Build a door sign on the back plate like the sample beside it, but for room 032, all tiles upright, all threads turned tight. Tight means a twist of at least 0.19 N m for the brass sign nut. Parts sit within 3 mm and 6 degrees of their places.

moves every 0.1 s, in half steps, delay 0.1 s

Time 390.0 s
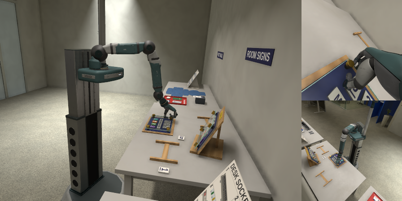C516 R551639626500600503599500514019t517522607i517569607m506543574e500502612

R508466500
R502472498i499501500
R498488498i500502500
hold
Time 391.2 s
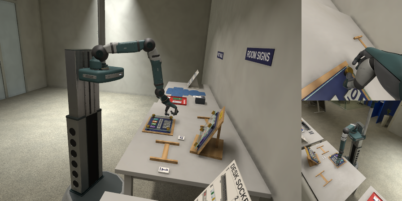C516 R552635634499600502598500520018t517524607i517571608m506543574e500498617

R500500502 B514501562
B515501570
B516501576
B517501580
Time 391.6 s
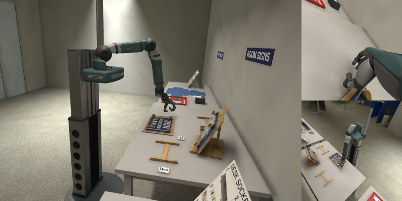C516 R550635660499600502592500538018t517524607i517571608m506543574e502498633

B518501581
R500500502 B518501581
B516501576
B515501572
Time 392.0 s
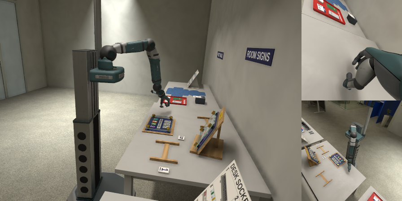C516 R540635689498600502581500558018t517524607i517571608m506543574e499498652

B514501563
R500500498 B512501554
B509501541
R500498498 B506500529
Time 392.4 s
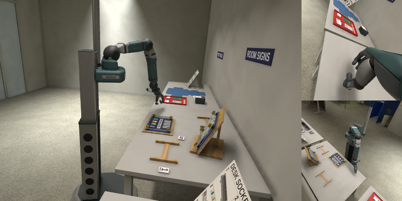C516 R530635708498600502571500570018t517524607i517571608m506543574e495498665

R500498498 B503500514
hold
hold
hold
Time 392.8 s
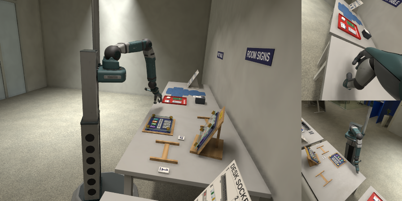C516 R528635710498600502569500572018t517524607i517571608m506543574e494498667

hold
R517500473500506500500t500498500i500502500
R537500444500512500500
R552498418500518500500
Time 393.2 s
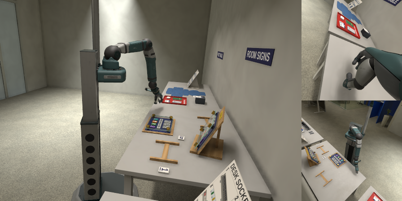C516 R531635705498600501572500569020t517522606i517572608m506543574e497497664

R557498405500522500500
R554500396500524500500
R553500394498524500500
R548500389498522500500
